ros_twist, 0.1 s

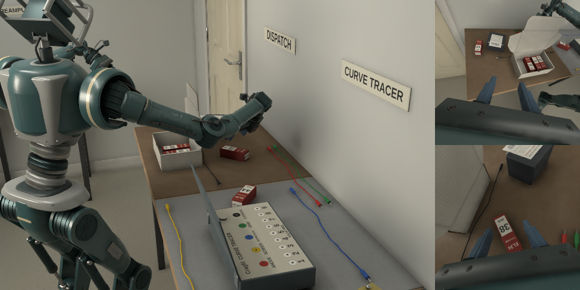R 585 -345 98, 21 60 -77, 95 -31 1, 64. L 545 189 274, 27 -72 -64, -94 -35 0, 46. Base. Camera -961 -1182 785, 79 48 -38, 50 -86 -3

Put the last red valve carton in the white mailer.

right_twist: {linear: {x: -0.011, y: 0.066, z: -0.109}, angular: {x: 0.00, y: 0.00, z: 0.09}}
right_gripper: {position: 0.064}
left_twist: {linear: {x: 0.000, y: 0.000, z: 0.000}, angular: {x: 0.00, y: 0.00, z: 0.00}}
left_gripper: {position: 0.046}
cmd_vel: {linear: {x: 0.000, y: 0.000}, angular: {z: 0.00}}
